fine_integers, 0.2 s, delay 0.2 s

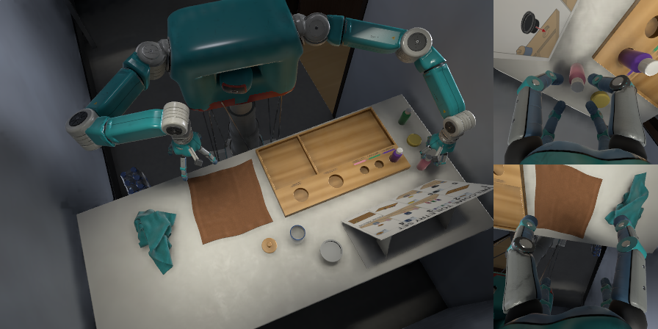R 371 -201 361, 1 1 -100, -43 -90 -1, 126, tips 0 -73 123, 72 0 123, 0 72 123, -72 0 123. L 427 652 115, 1 -1 -100, 0 -100 1, 51, tips 0 32 123, 32 0 123, 0 -32 123, -32 0 123. Base. Camera 922 -73 1355, -44 3 -90, 19 98 -6
37115,-20102,36066,-30579,6833,-76,12610,0,-7261,12319,7246,0,12324,0,7246,12325,-7245,0,12325,42707,65241,11546,31352,1,140,5078,0,3217,12309,3209,0,12324,0,-3201,12325,-3178,0,12270,0,0,0

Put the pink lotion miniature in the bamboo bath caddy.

37131,-20087,36054,-30582,6832,-64,12610,0,-7253,12323,7235,0,12329,0,7235,12329,-7235,0,12329,42559,65132,6602,31354,-3,143,5096,0,3253,12307,3261,0,12318,0,-3254,12320,-3189,0,12264,1,0,3
